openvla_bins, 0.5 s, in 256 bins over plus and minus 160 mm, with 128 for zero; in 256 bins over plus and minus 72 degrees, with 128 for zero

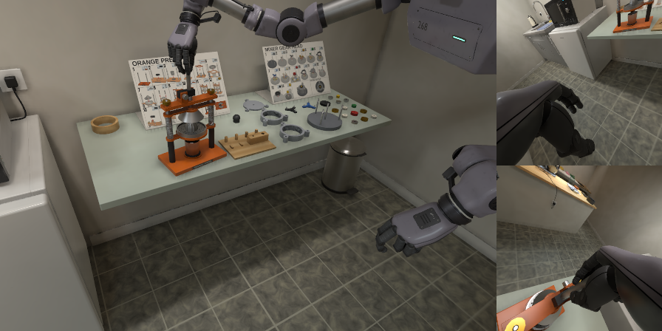R -197 -315 1012, -5 81 58, -30 54 -79, 11, tips 15 33 124, 21 59 126, 5 60 125, -11 40 66, -27 37 60. L 343 175 704, 5 70 72, 99 -10 3, 59, tips 15 -9 124, 24 -84 125, 5 -84 126, -11 -40 66, -27 -37 60. Base. Camera 1479, 6 -81 -58

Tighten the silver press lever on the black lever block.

128 128 128 128 133 132 22 128 126 128 128 128 128 128 122 128 128 128 128 128 128 128 128 128 128 128 128 128 158 128 128 128 128 128 128 128 128 128 128 128 128 128 128 128 128 128 128
